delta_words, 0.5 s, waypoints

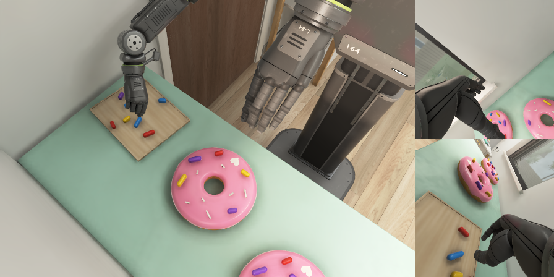R -209 786 544, -29 95 -12, 38 0 -93, 13, tips 12 22 104, 13 57 106, 5 36 62, -8 34 55, -18 33 50. L 90 359 273, 0 100 0, 63 0 77, 81, tips 13 10 103, 18 -89 104, 3 -90 105, -11 -90 102, -24 -88 86. Base. Camera 1683, 1 87 49, 100 -1 0

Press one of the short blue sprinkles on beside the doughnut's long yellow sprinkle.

R left 52 down 49 away 77 tipnear 1 cw 17 tipleft 3t500500500i499500500m500500500r500500500l500500500 L near 1 B500500500
